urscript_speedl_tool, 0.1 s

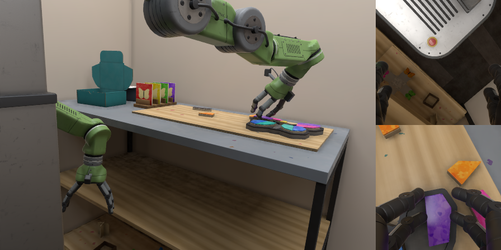R 279 148 929, -32 81 49, 81 -3 59, 35, tips 18 -25 147, 18 25 147, -18 24 146, -18 -24 146. L -307 472 772, -8 99 -12, -98 -10 -17, 126, tips 18 74 147, 18 -74 147, -18 -74 147, -18 74 147. Base. Camera 1058, 1 22 98, 100 -5 0

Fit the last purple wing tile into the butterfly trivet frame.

speedl(in_tool([0.003, 0.005, 0.002, 0.04, 0.00, -0.05]), a=5) # right
rq_move(159) # right
set_thumb([0.000, 0.000, 0.000]) # right
set_index([0.000, 0.000, 0.000]) # right
set_middle([0.000, 0.016, 0.004]) # right
set_ring([0.000, -0.014, 0.002]) # right
speedl(in_tool([0.000, 0.000, 0.000, 0.00, 0.00, 0.00]), a=5) # left
rq_move(0) # left
set_thumb([0.000, 0.000, 0.000]) # left
set_index([0.000, 0.000, 0.000]) # left
set_middle([0.000, 0.000, 0.000]) # left
set_ring([0.000, 0.000, 0.000]) # left
set_base([0.000, 0.000, 0.00])
